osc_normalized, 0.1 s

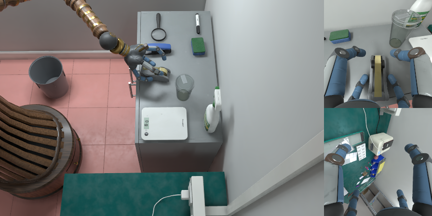R 661 -715 272, 70 -43 -57, 34 -51 79, 195, tips 0 -110 179, 109 0 179, 0 109 179, -109 0 179. L 834 199 73, 77 -14 -62, 30 -77 55, 102, tips 0 61 179, 61 0 179, 0 -61 179, -61 0 179. Camera 840 -670 1470, 1 42 -91, 100 -1 1

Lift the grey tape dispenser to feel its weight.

[0.000, 0.000, 0.000, 0.000, 0.000, 0.000, -1.00, 0.000, 0.000, 0.000, 0.000, 0.000, 0.000, 0.000, 0.000, 0.000, 0.000, 0.000, 0.000, 0.016, -0.001, -0.031, 0.000, 0.000, 0.000, -0.01, 0.000, 0.035, 0.007, 0.049, 0.000, 0.010, 0.000, -0.049, 0.010, -0.049, 0.000, 0.010]
